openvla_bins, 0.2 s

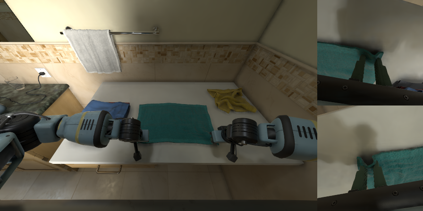R 292 180 549, 0 44 90, -100 0 0, 14. L -99 177 556, 0 43 90, -100 0 0, 21. Base. Head 0 46. Camera 1329, 0 -70 -72

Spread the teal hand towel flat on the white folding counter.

131 128 128 128 128 128 109 125 128 128 128 128 128 127 128 128 128 128 128
